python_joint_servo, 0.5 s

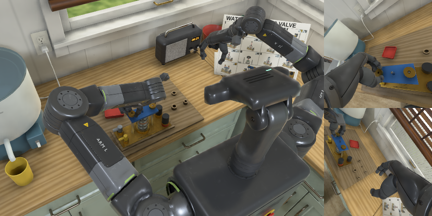R joints 90 67 -64 106 -88 79 -172, 458 -293 302, 0 -1 -100, 85 52 0, 52, tips 15 13 124, 24 80 125, 6 81 125, -10 40 66, -22 39 60. L joints 109 17 -113 107 -111 85 -60, 468 54 155, 0 0 -100, -88 -47 0, 19, tips 16 -30 124, 24 -62 125, 6 -65 125, -10 -42 56, -22 -42 51. Torso joints 357. Base. Camera -178 337 994, 55 -36 -75, -50 -87 5
right.servo_j([1.575, 1.172, -1.110, 1.853, -1.542, 1.377, -3.000])
right.gripper.move(0.052)
right.move_thumb(0.015, 0.013, 0.124)
right.move_index(0.024, 0.080, 0.125)
right.move_middle(0.006, 0.081, 0.125)
right.move_ring(-0.010, 0.040, 0.066)
right.move_little(-0.022, 0.039, 0.060)
left.servo_j([1.910, 0.297, -1.974, 1.865, -1.935, 1.483, -1.053])
left.gripper.move(0.019)
left.move_thumb(0.016, -0.030, 0.124)
left.move_index(0.024, -0.062, 0.125)
left.move_middle(0.006, -0.065, 0.125)
left.move_ring(-0.010, -0.042, 0.056)
left.move_little(-0.022, -0.042, 0.051)
torso.move(0.357)
base.move(0.000, 0.000, 0.000)

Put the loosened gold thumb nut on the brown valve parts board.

right.servo_j([1.579, 1.173, -1.108, 1.857, -1.541, 1.380, -2.996])
right.move_thumb(0.015, 0.014, 0.124)
right.move_index(0.024, 0.080, 0.126)
right.move_middle(0.006, 0.080, 0.125)
right.move_little(-0.021, 0.039, 0.060)
left.servo_j([1.835, 0.035, -1.968, 1.332, -1.414, 1.884, -0.331])
left.gripper.move(0.004)
left.move_thumb(0.015, -0.052, 0.116)
left.move_index(0.023, -0.052, 0.122)
left.move_middle(0.006, -0.054, 0.121)
left.move_ring(-0.010, -0.044, 0.056)
torso.move(0.356)
